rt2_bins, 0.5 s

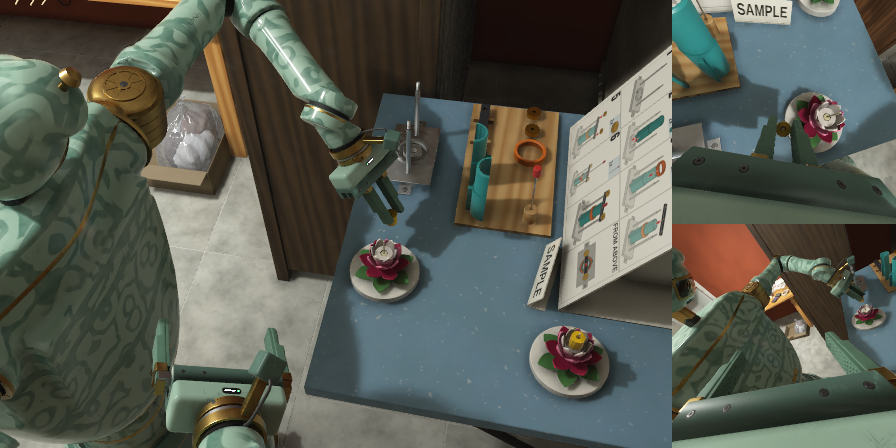R 344 -78 1223, -48 82 -31, 85 35 -40, 110. L 429 353 935, 54 -21 -82, -37 -93 0, 20. Camera 629 -407 1946, -22 56 -80, 96 29 -7

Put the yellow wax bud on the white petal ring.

0 128 128 128 128 128 128 0 120 85 165 128 129 99 255
